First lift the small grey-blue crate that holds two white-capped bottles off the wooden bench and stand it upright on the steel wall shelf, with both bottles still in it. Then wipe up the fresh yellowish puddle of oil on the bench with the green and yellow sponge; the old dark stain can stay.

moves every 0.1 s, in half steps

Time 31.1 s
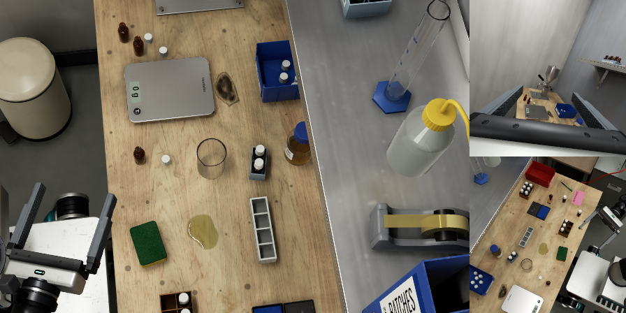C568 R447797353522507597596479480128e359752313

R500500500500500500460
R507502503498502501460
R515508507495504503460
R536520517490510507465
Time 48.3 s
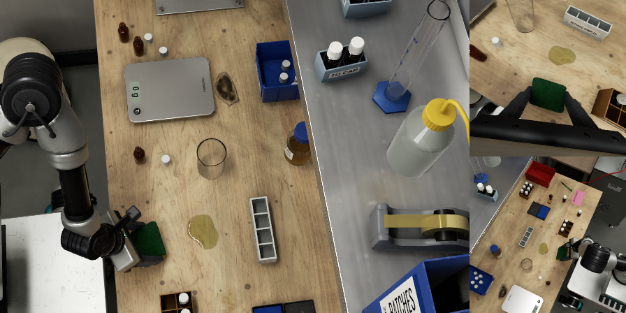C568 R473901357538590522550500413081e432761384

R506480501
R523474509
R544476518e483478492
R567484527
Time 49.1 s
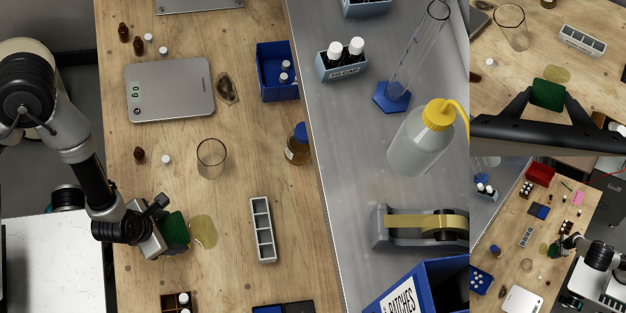C568 R488897364537590522550500413081e430757382

hold
hold
hold
hold
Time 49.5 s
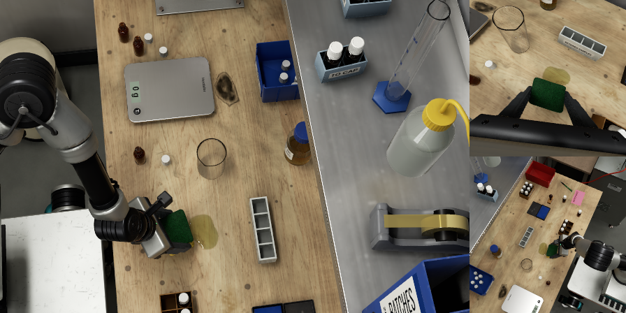C568 R489897364538590522550500413081e431757382

R506510501
R512522507
R523532513
R532532519
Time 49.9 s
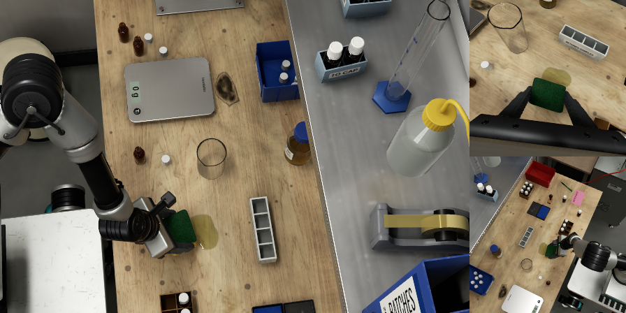C568 R491900365538590522550500413081e433760383

R543522524
R552512530
R558506535
R562504538e511518505
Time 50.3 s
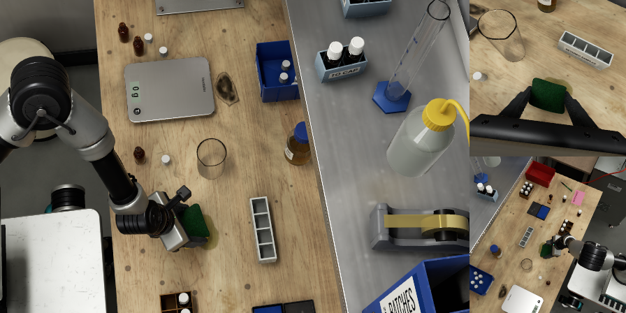C568 R499902370537590522550500413081e435763384

R565502531
R566502525
R563502503
R554502480
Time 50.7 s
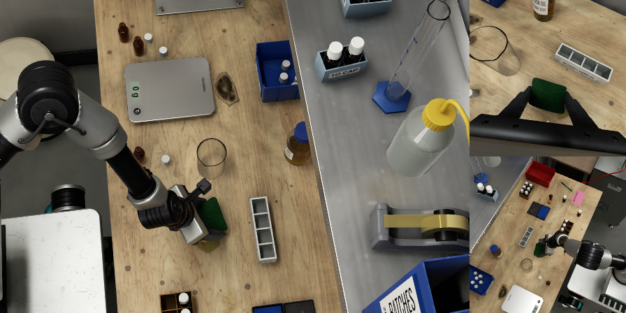C568 R509902373537590522550500413081e438766383

R536502456
R515502444
R487502441
R462502448499500498500e503496491
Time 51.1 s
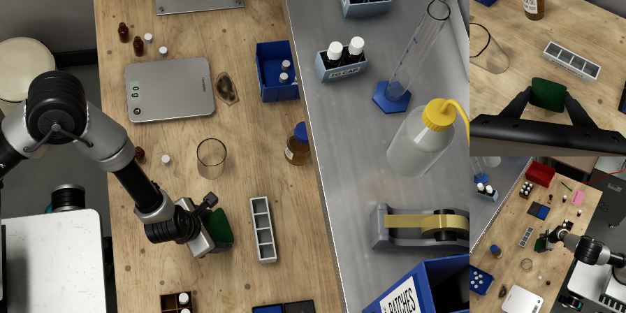C568 R511902365538590522550501413081e442767379

R447502454e495492496
R439502460e493490497
R435502462e494490495
R434500463e492486496
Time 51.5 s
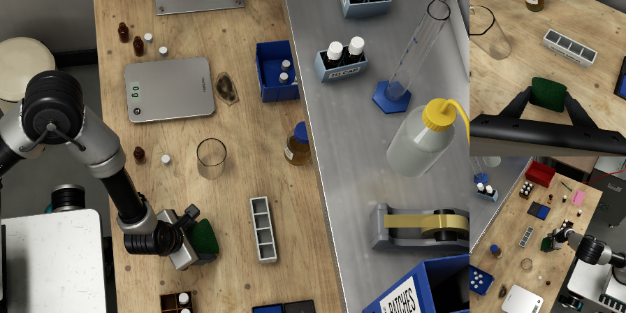C568 R502902359539590522550500413081e441765378

R431488474e481476496
R427474485e466460496
R416468497e456454499
R409474504e455458504
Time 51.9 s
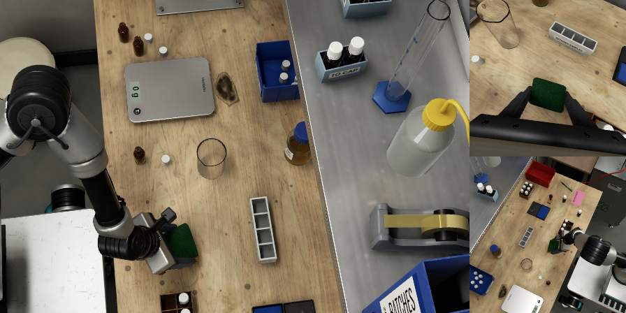C568 R490898356538590522550500413081e436760378

R420484506e463472506
R440492505e476482507
R465498502e488492503
Re496496501
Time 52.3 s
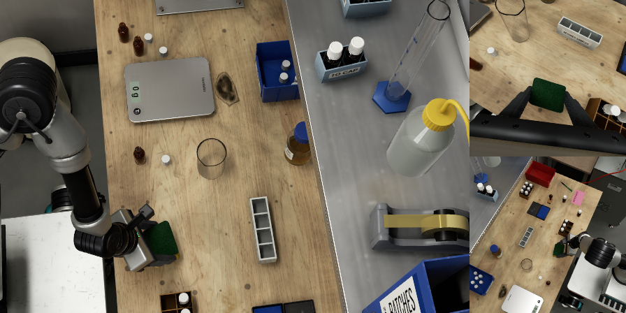C568 R480897357538590522550500413081e431756379

hold
hold
hold
R491502501
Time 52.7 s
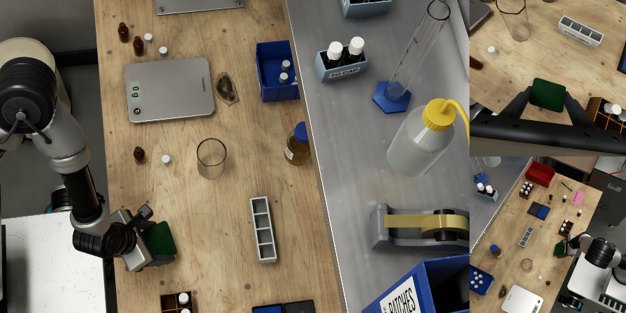C568 R479897357538590522550500413081e431756379

R479504502
R465512502
R459520504
R468526503
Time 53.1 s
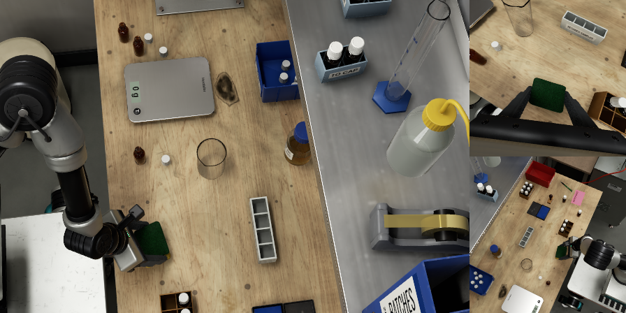C568 R474899357538590522550500413081e431757381

R482524502500500500540
R493516500500500500540
R498508501501500502540
R500502500501500502521
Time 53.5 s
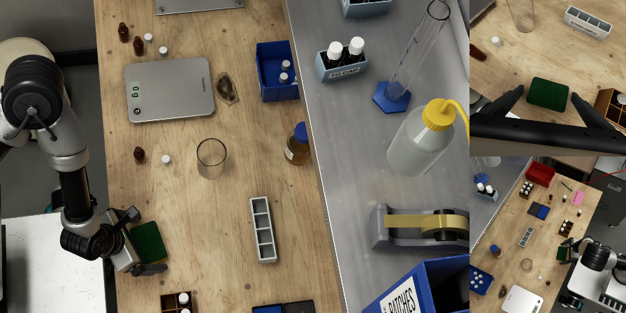C568 R473902357538590522550500413127e433761383

hold
hold
R500498500
R500488500
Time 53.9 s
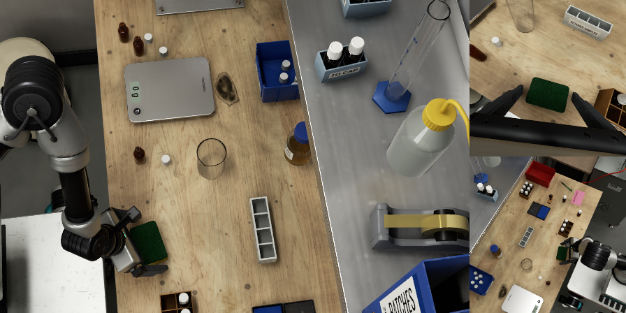C568 R473901357538590522550500413127e433760382

R500470500498500501500
R499440498498500504500e440430466
R497412499496500505500
R499392498
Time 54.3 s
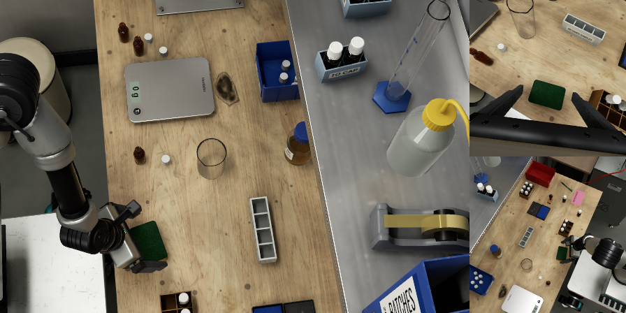C568 R472891357536591521550500413127e425751377

R499388498
R501408497500500500500
R502434499
R502464499
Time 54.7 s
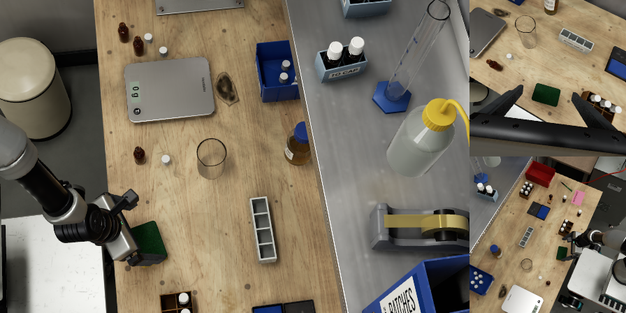C568 R472876357536591521550500413127e408736362

hold
hold
hold
hold
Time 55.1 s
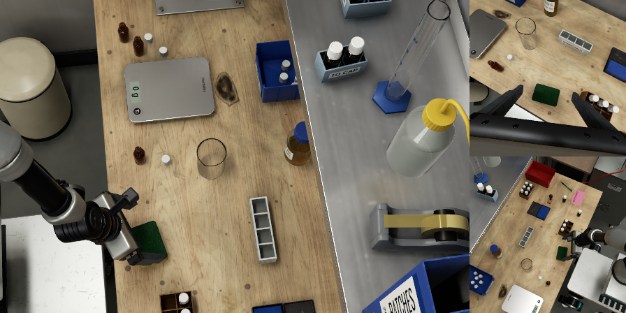C568 R473875357536591521550500413127e406735360

hold
hold
hold
hold
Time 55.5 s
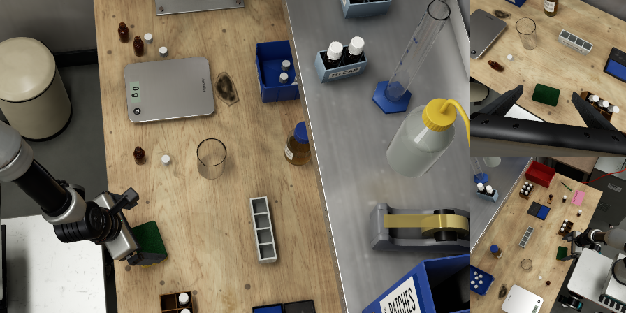C568 R473875357536591521550500413127e406735360

hold
hold
hold
hold
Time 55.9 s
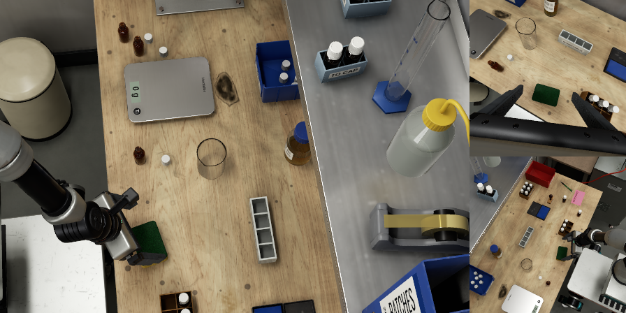C568 R473875357536591521550500413127e406735360

hold
hold
hold
hold
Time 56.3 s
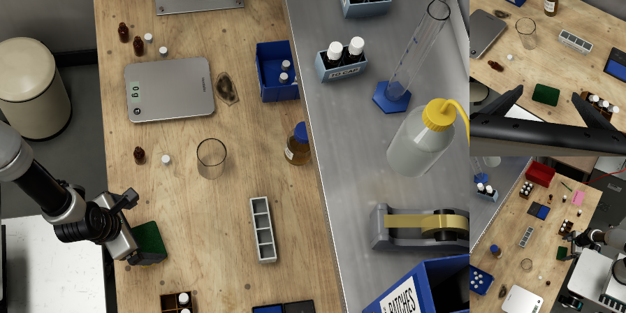C568 R473875357536591521550500413127e406735360

done
